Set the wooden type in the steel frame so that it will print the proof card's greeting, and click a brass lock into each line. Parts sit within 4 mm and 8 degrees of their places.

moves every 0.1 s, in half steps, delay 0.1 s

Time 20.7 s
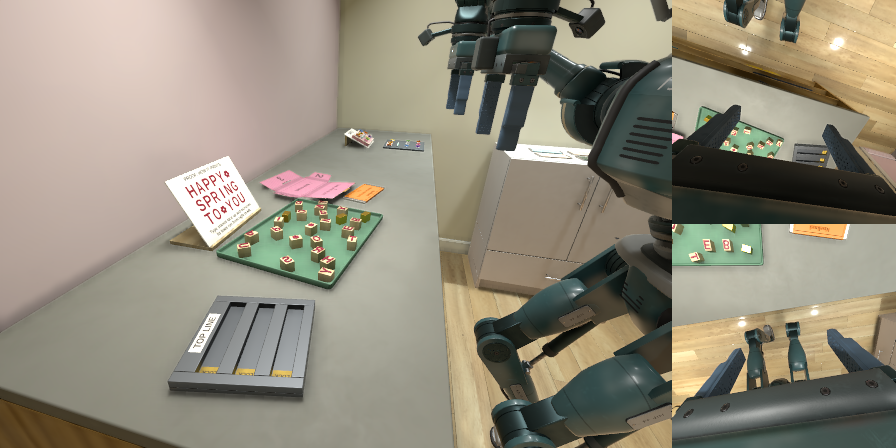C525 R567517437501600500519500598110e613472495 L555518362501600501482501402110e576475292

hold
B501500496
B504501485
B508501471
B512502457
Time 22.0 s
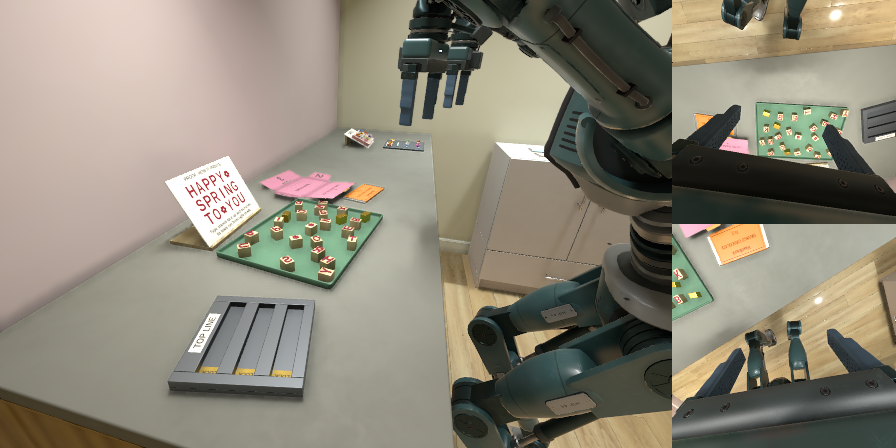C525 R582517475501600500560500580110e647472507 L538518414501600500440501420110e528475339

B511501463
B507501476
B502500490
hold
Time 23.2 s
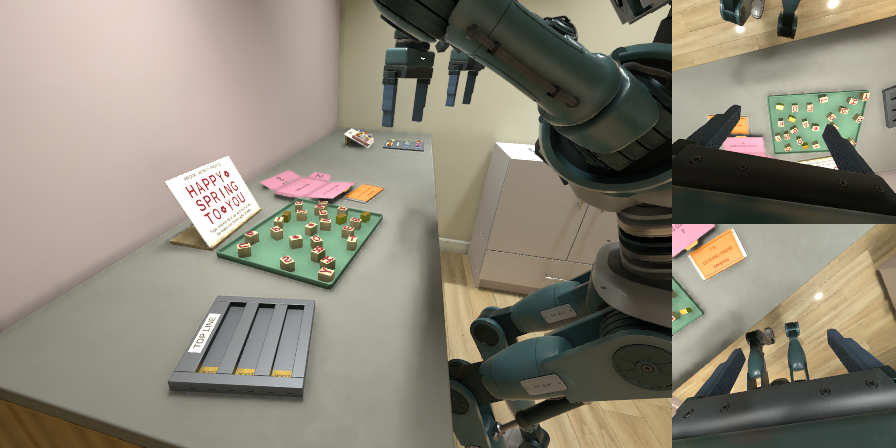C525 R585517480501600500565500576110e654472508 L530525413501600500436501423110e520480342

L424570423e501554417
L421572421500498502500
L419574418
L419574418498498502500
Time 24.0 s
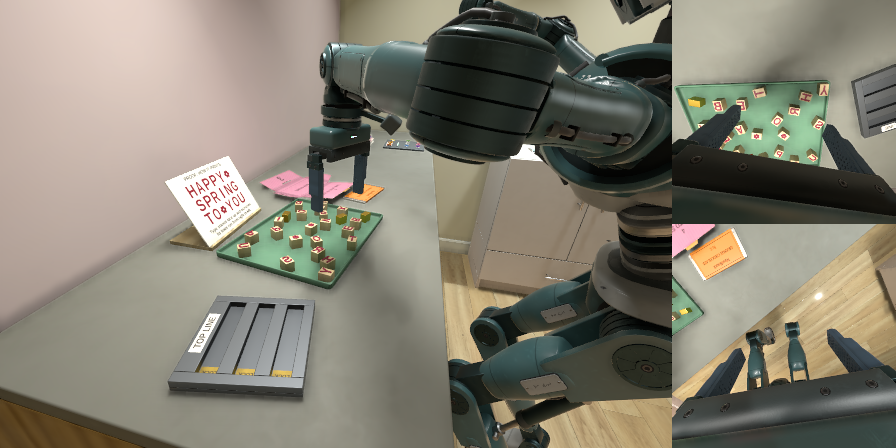C525 R585517480501600500565500576110e654472508 L500554382501600500438501422110e526503312

L482514485
L495504495
hold
hold
hold
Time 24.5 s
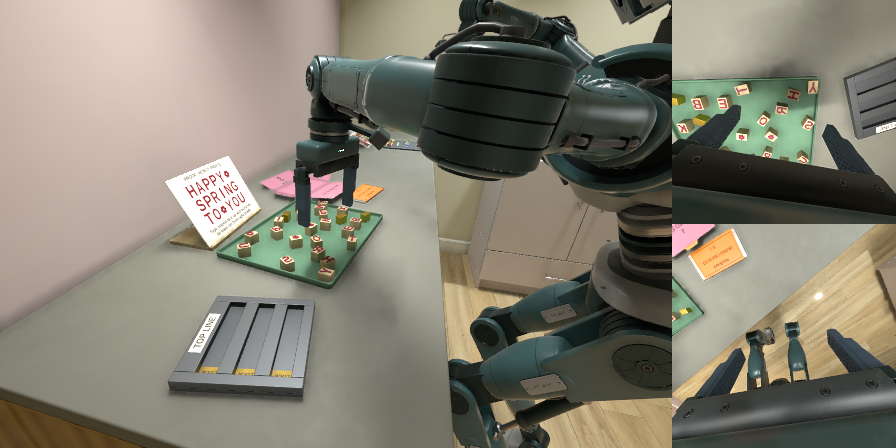C525 R585517480501600500565500576110e654472508 L498556380500600500438500421110e527504311

L500506500500500500460
L499514496500500500460
L500534490500502500460
L501550486500504500460
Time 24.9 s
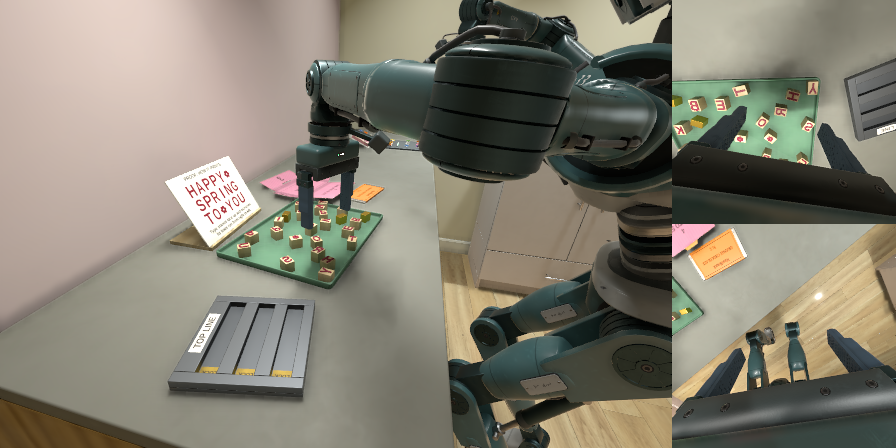C525 R585517480501600500565500576110e654472508 L498560379500600500438500422087e527505310

L499558484500504500460
L499556486500504500460
L500538490500504500464
L499520494
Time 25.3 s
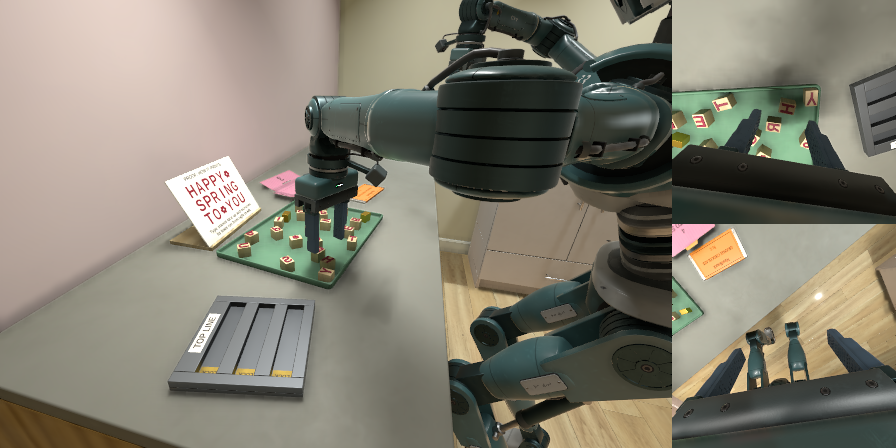C525 R585517480501600500565500576110e654472508 L498571375500600500435500424046e528507308

hold
L500502500
hold
hold
L500510500
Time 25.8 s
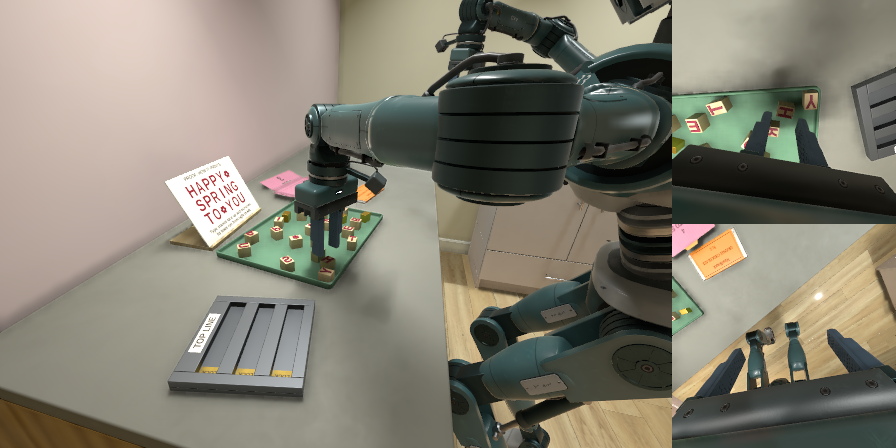C525 R585517480501600500565500576110e654472508 L498572375500600500435500424033e528507308

L500520498e499494506
L498524498
L498522500
L500520500
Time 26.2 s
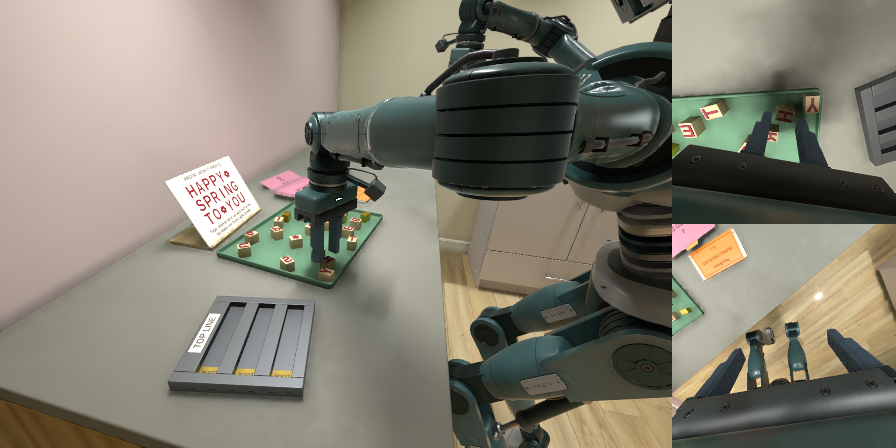C525 R585517480501600500565500576110e654472508 L497576375500600500435500424033e528507309

L500514500
hold
hold
L500500500500500500479
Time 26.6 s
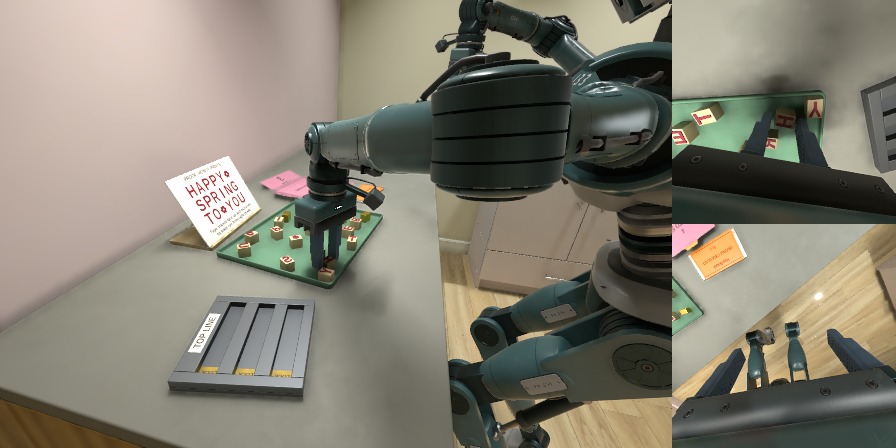C525 R585517480501600500565500576110e654472508 L497578375500600500435500424033e528507309

hold
hold
hold
hold
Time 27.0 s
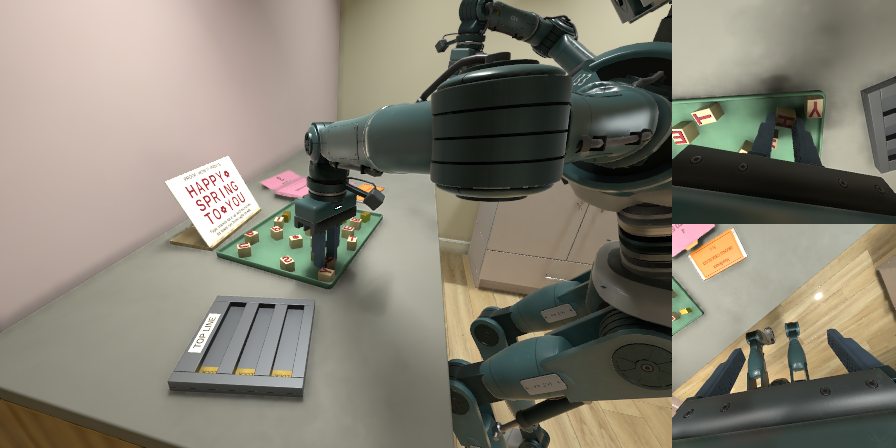C525 R585517480501600500565500576110e654472508 L497578375500600500435500424022e528507309

hold
L500494500
L500484500500498500500
L500466500500496500500
L497454495500492500500
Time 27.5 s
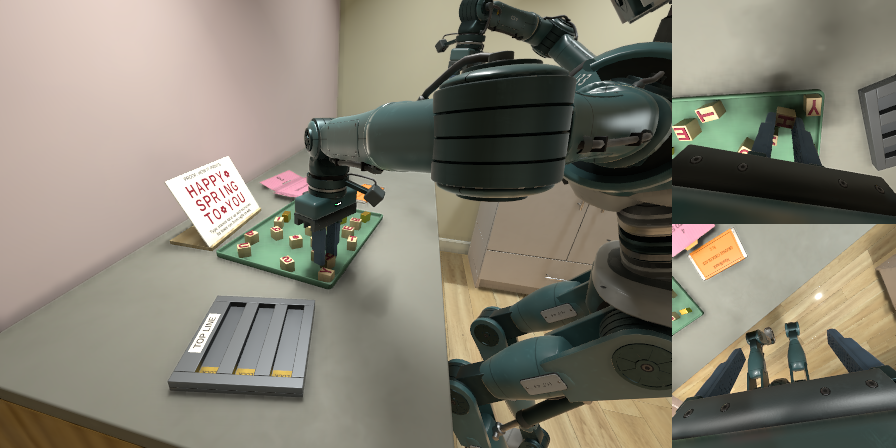C525 R585517480501600500565500576110e654472508 L497573375500600500437500422022e528507309

L488456488500476500500
L478466478500458500500
L466482465500436500500
L457494458500418500500
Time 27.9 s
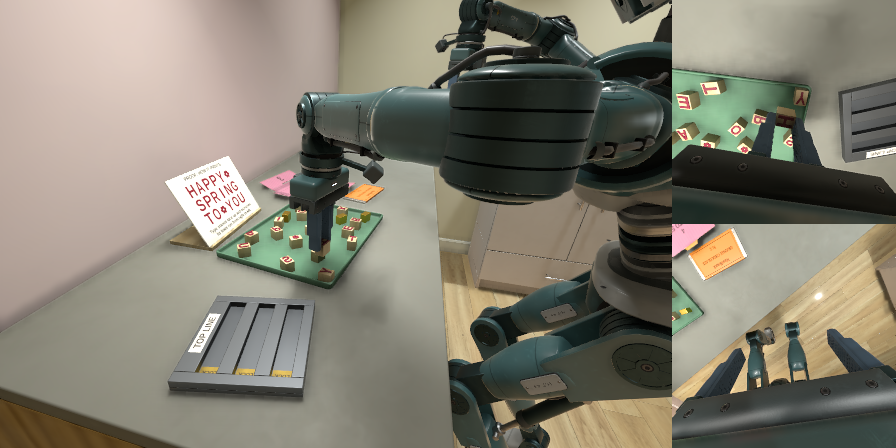C525 R585517480501600500565500576110e654472508 L491567369500600500471500404022e530507306

L456500453500412500500
L454500453500410500500
L454500453500410502500
L454500451500408502500
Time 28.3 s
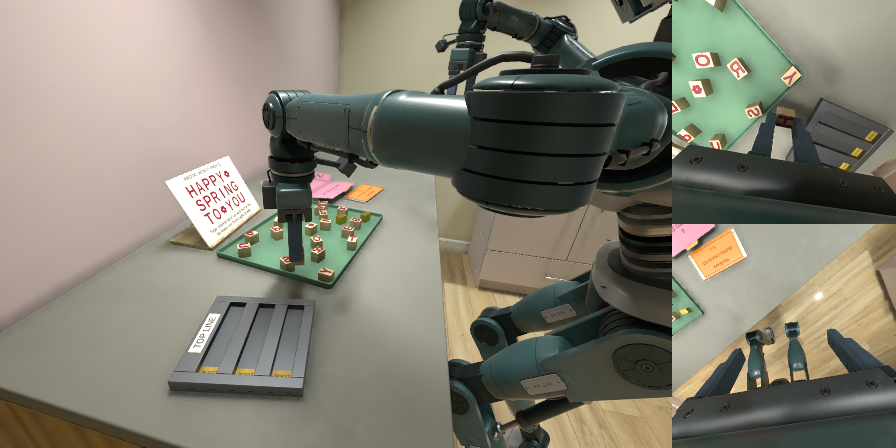C525 R585517480501600500565500576110e654472508 L483567360501600500531500405022e532508304

L454500451500408500500
L454500453500410500500
L452500453500408502500
L455500455500412502500
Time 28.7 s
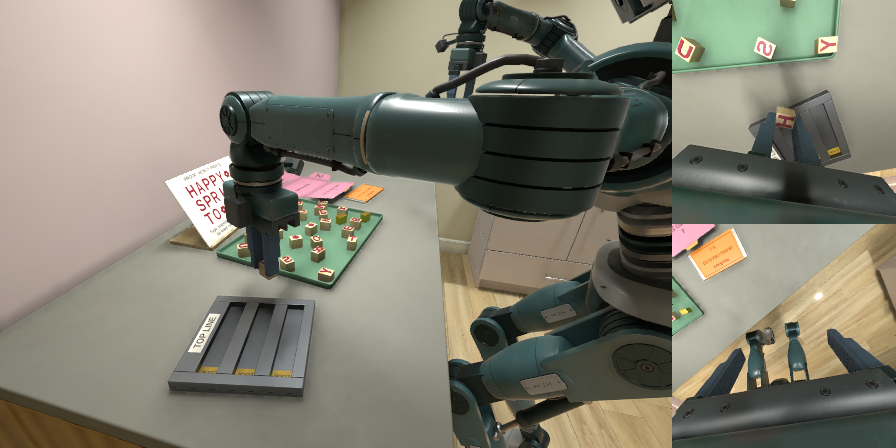C525 R585517480501600500565500576110e654472508 L471567347501600500589499455022e531508304

L460504460500422500500
Re500502500 L467508468500436500500e495492507
L479518480500458502500
L490526490500480502500
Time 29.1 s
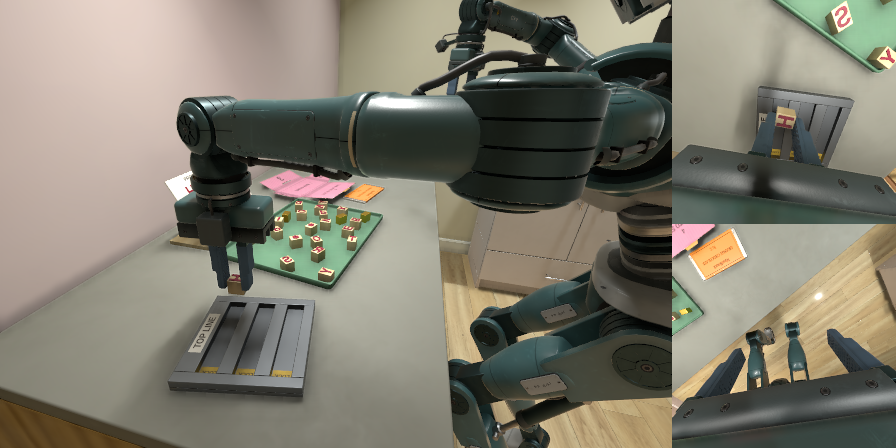C525 R585517480501600500565500576110e654472508 L465569342501600500600499493022e530507306

L497526495500492500500
L498518500
hold
hold
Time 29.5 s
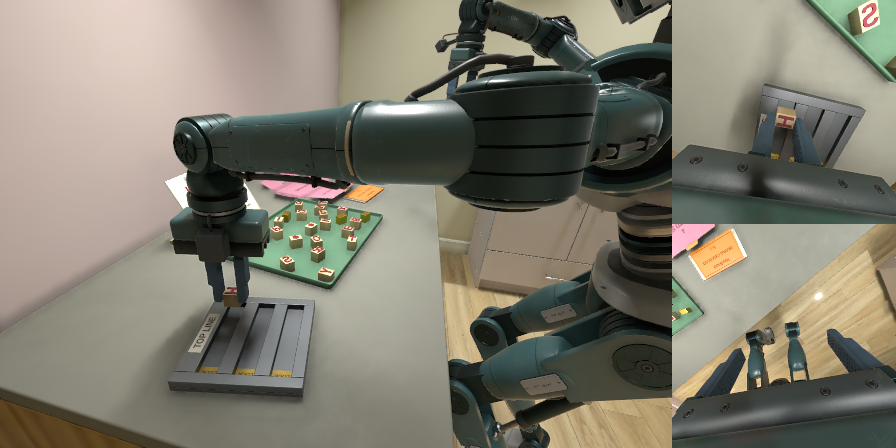C525 R585517480501600500565500576110e654472508 L465573341501600500600499497022e530508307

hold
L502502500
L502506502500502500500
L502510502
L501512504
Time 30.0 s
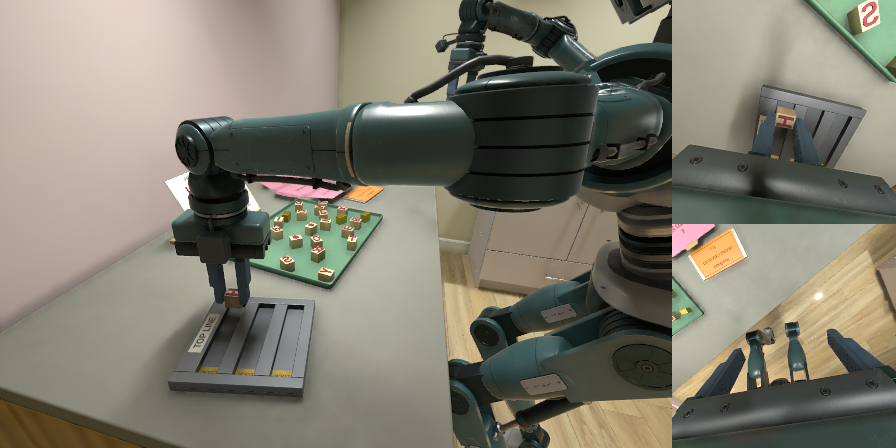C525 R585517480501600500565500576110e654472508 L465574341501600500600499496022e530508307

L501512504
L500510502
L500510502
L502512502
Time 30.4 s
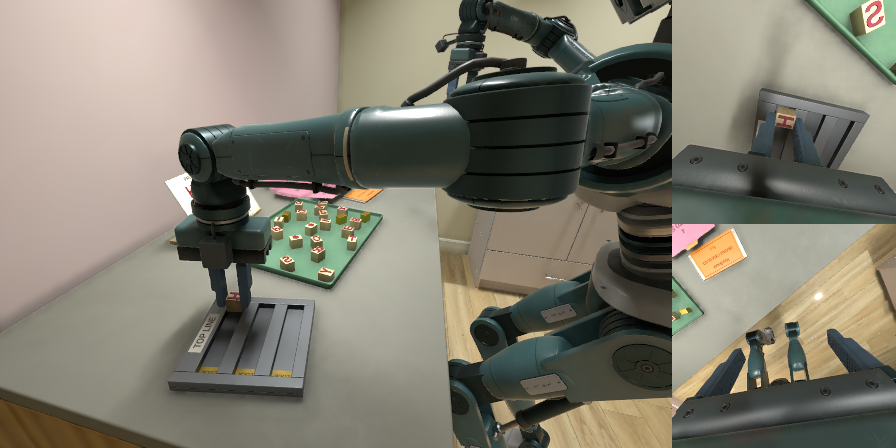C525 R585517480501600500565500576110e654472508 L465577342500600500600500496022e529508307

L501510504
L502506502500502500510
hold
L500500500
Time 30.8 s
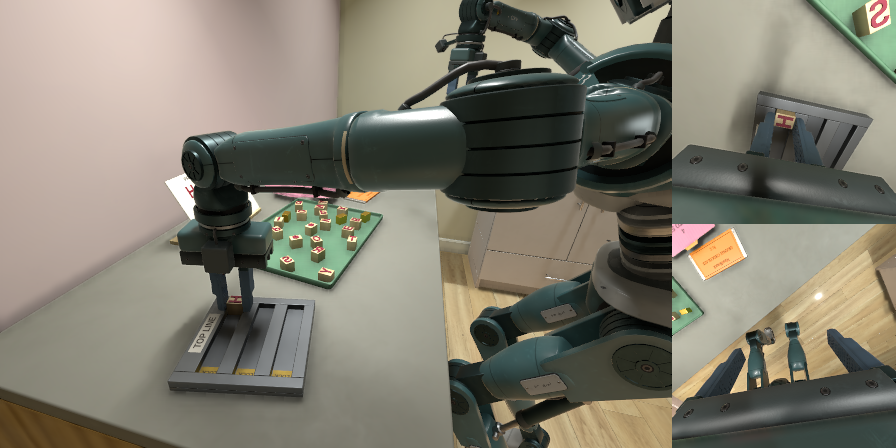C525 R585517480501600500565500576110e654472508 L465578342500600500600500495032e529508307

hold
hold
hold
L500494500
L500484502
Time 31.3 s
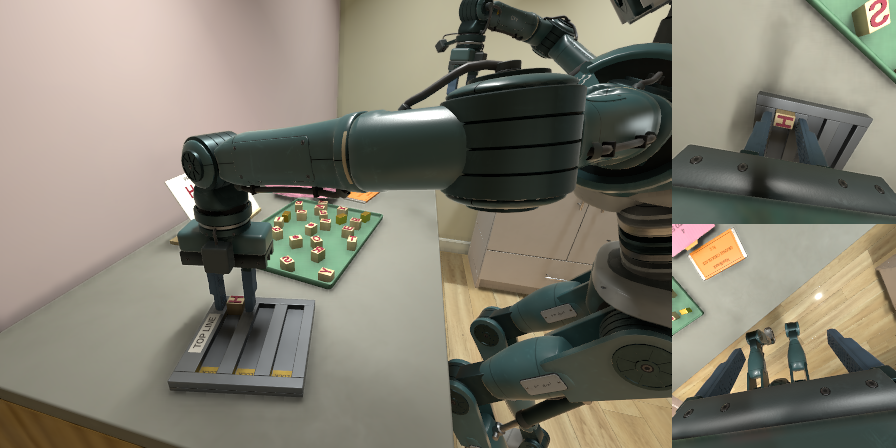C525 R585517480501600500565500576110e654472508 L465577342500600500600500495032e529508307

L504466509
L510452522
L522452549
L533460575500502500496
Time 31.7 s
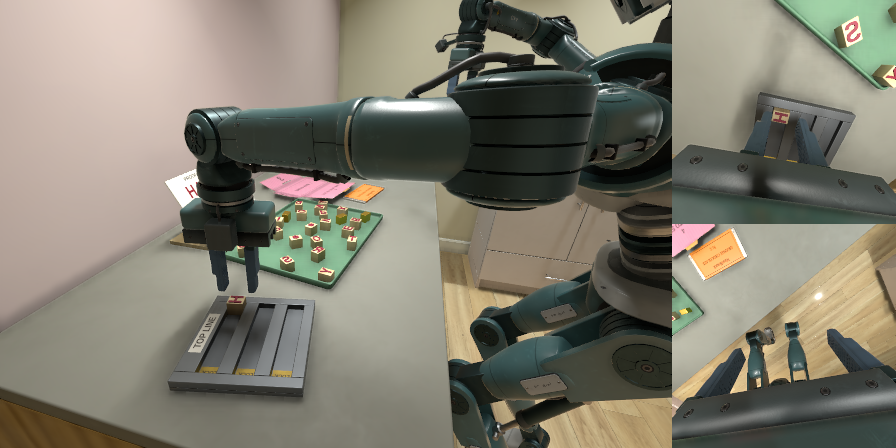C525 R585517480501600500565500576110e654472508 L469568350500600500600500495032e529507307

L542476597500504500500
L549492612e477478537
L554500619500504500500e471476548
L552500619
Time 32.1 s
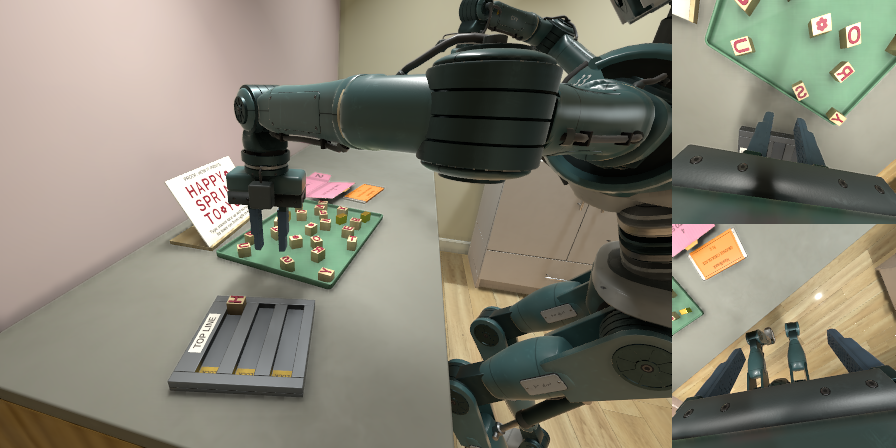C525 R585517480501600500565500576110e654472508 L478565372500600500600500493028e524503315

L552502617500504498500
L554502619
L552504619502504500500
L551510613502504500500
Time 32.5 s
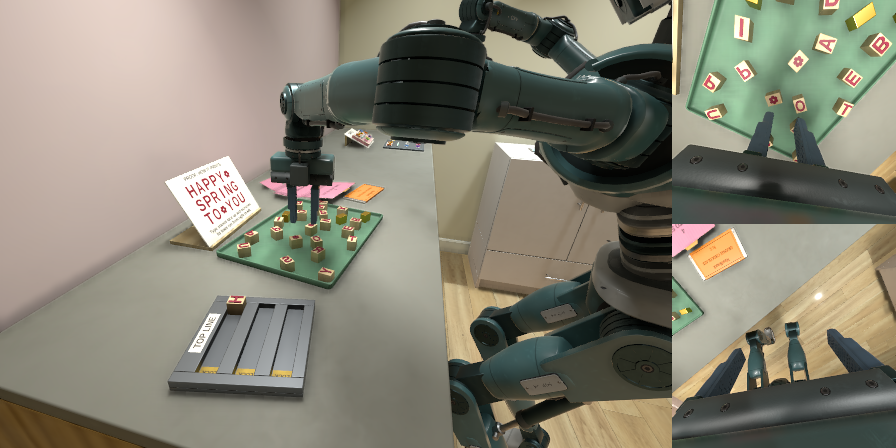C525 R585517480501600500565500576110e654472508 L490566401500600500599500490028e518500331

L543520599e482490578
L535530579500502498500
L522524549
L510516524502502500500
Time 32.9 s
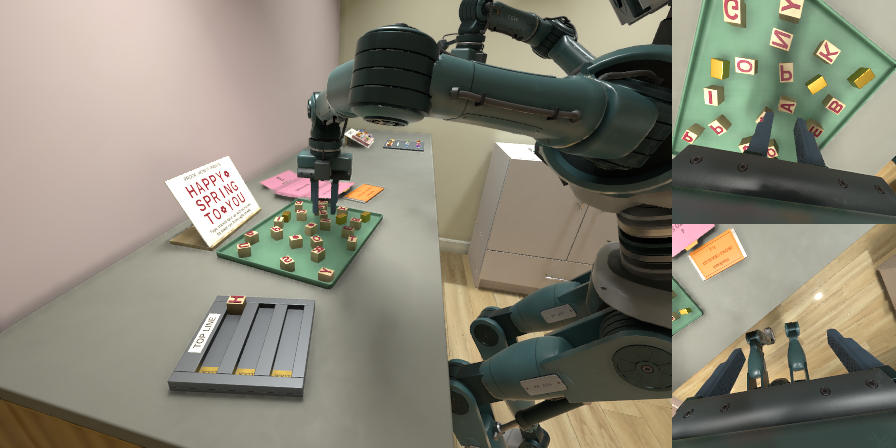C525 R585517480501600500565500576110e654472508 L496571415501600499599499489028e514500346

L503506509
hold
hold
hold
L497506493500502500503
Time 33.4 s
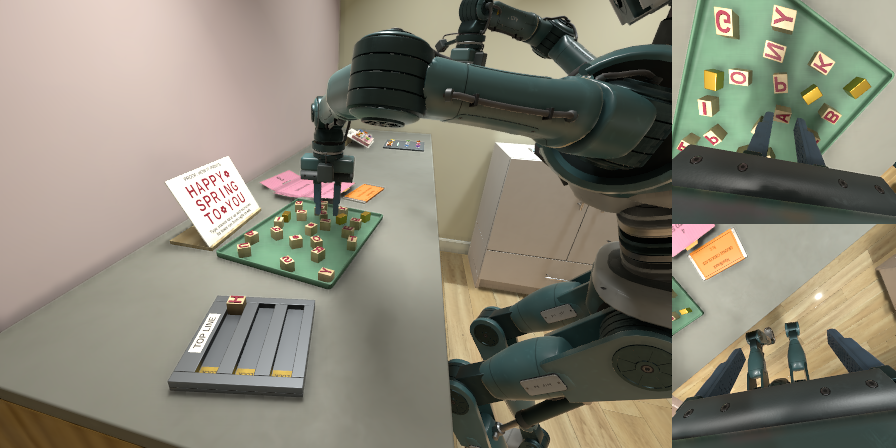C525 R585517480501600500565500576110e654472508 L497572417500600500599500488028e514500346

L496512487500504500500
L497516491500504500500
L498518498
L500520500
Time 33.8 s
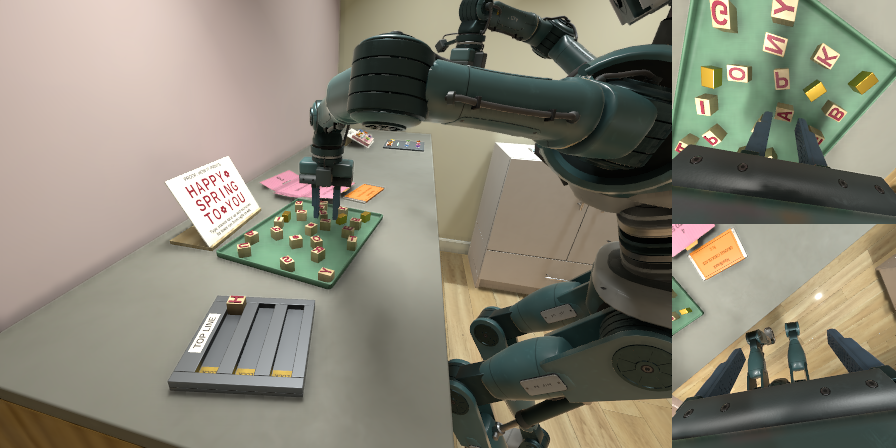C525 R585517480501600500565500576110e654472508 L496575415500600500599500486031e514502345

L500520500
L500514500
L500508500
hold
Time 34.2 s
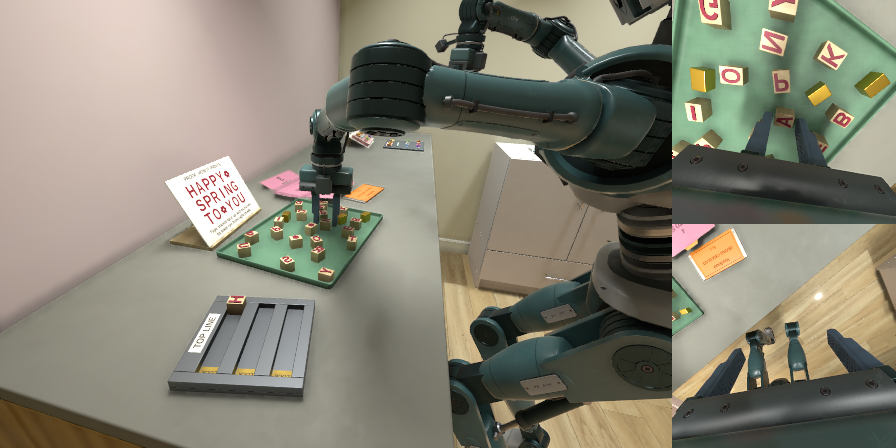C525 R585517480501600500565500576110e654472508 L496578415500600500599500486031e514503346

hold
L500500500500500500480
hold
hold
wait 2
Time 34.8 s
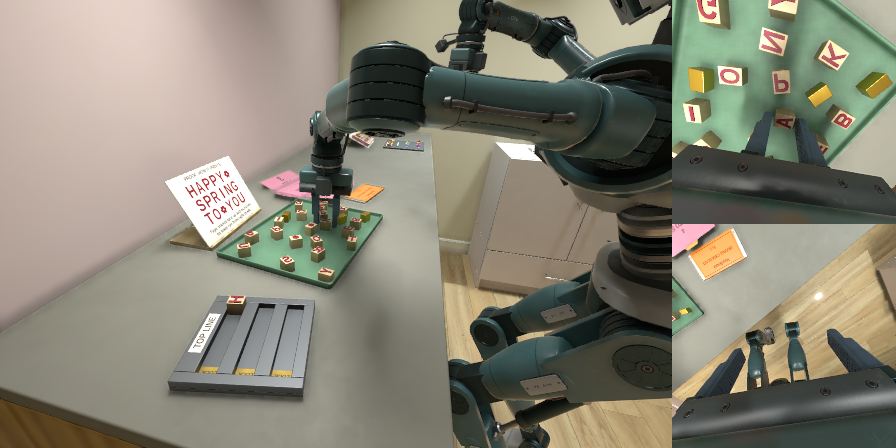C525 R585517480501600500565500576110e654472508 L496578415500600500599500486023e514503346

hold
hold
hold
L500494500
L498484500
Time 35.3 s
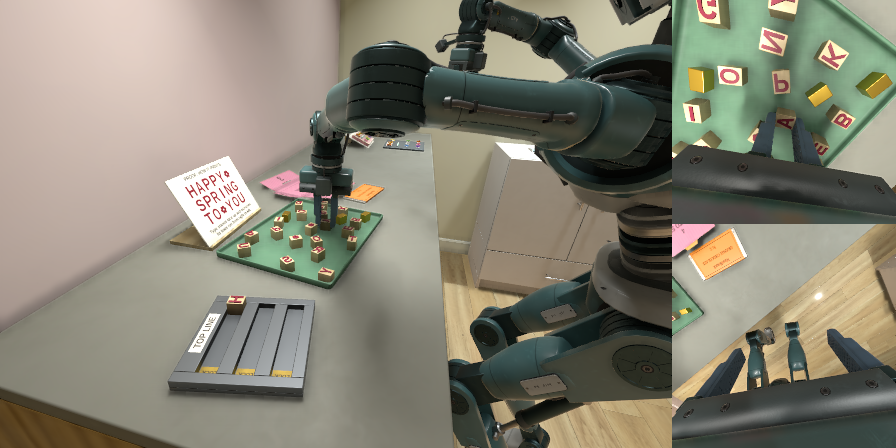C525 R585517480501600500565500576110e654472508 L496578415500600500599500486022e514503346

L499468496
L496456489
L486460465498498500500
L472470438
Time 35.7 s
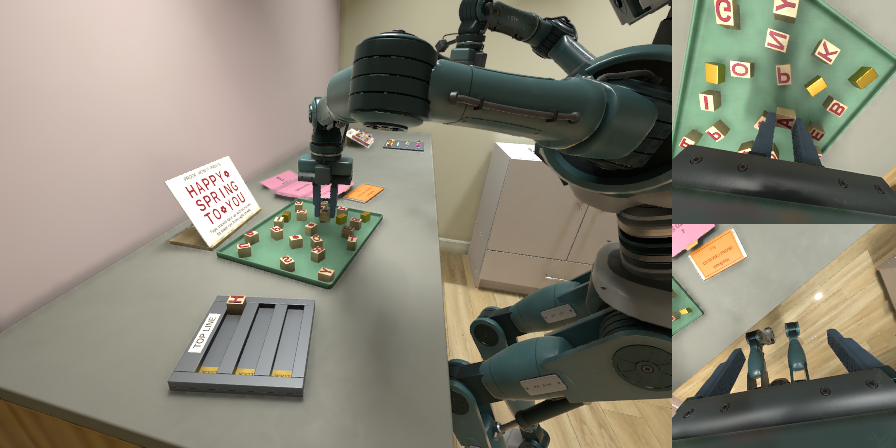C525 R585517480501600500565500576110e654472508 L495570411500600500599500486022e515500342

L460482407500496500500e518498424
L452494384500496500500e526504409
L446500370500494500500
L444500368
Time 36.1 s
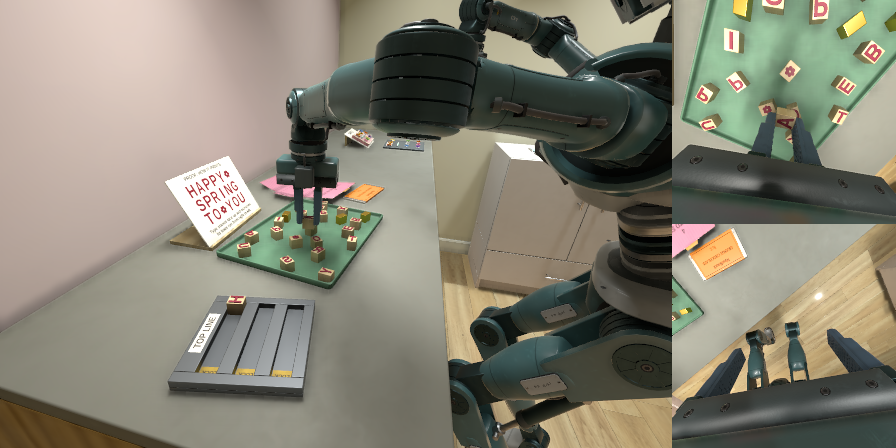C525 R585517480501600500565500576110e654472508 L483568384500600500599500490022e520502323

L444498368498494500500
L446500370498494500500
L444500368498494502500
L448500373
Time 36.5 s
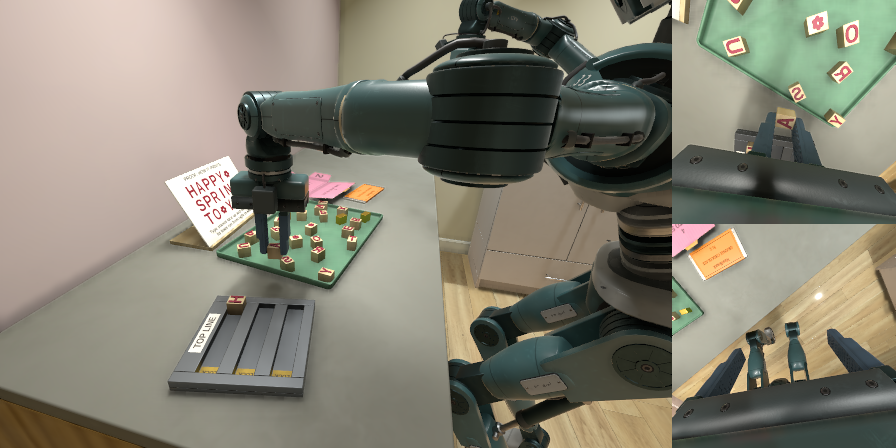C525 R585517480501600500565500576110e654472508 L473568358500600500600500493022e528506309

L453504388500496500500
L463510410500496500500
L476520443
L487528469
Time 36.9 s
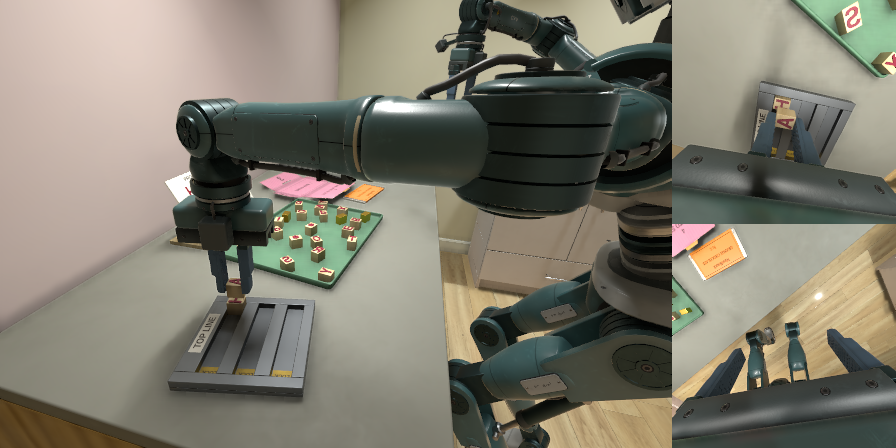C525 R585517480501600500565500576110e654472508 L466570338500600501600500496022e531508304

L494526491
L498516500
L500508502
hold
